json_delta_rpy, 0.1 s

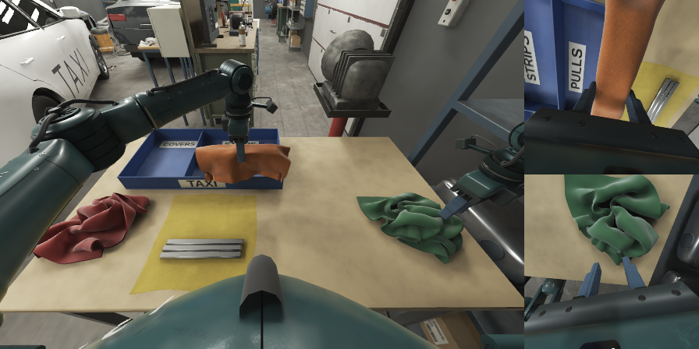R 367 -453 150, 0 0 -100, 34 -94 0, 40. L 561 59 173, 0 1 -100, -100 0 0, 50. Base. Head 0 45. Camera 111 0 526, 71 0 -71, 0 -100 0

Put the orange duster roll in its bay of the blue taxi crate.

{"left": {"grip": 0.40}, "base": {"forward": 3.2, "left": 0.0, "turn_left": -0.1}}
